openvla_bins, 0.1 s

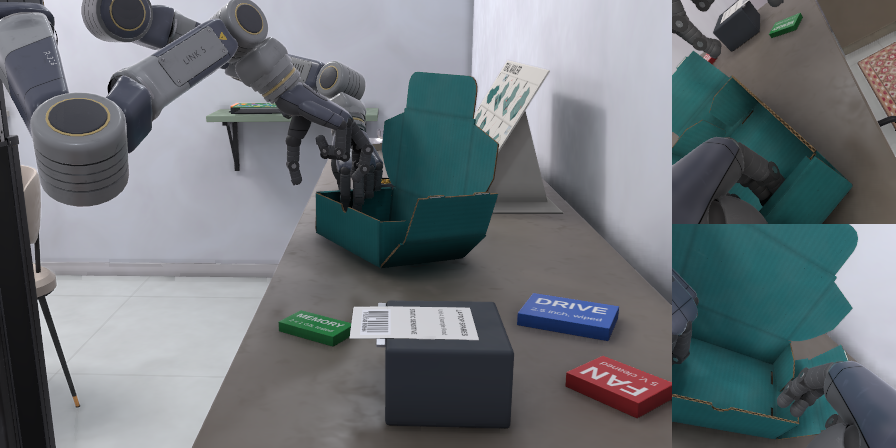R -14 -72 1048, 4 95 32, 99 -7 9, 71, tips 15 4 124, 23 89 125, 7 89 125, -10 40 66, -22 39 60. L 21 -21 1243, 2 96 26, -21 -25 94, 10, tips 15 -32 125, 23 -56 125, 6 -58 124, -10 -42 59, -22 -40 55. Base. Camera 342, -1 -97 -26

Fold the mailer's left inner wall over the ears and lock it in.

133 131 128 125 115 129 186 128 128 128 128 128 128 128 128 128 128 128 128 128 128 128 128 129 128 128 128 128 0 128 128 128 128 128 128 128 128 128 128 128 128 128 128 128 128 128 128
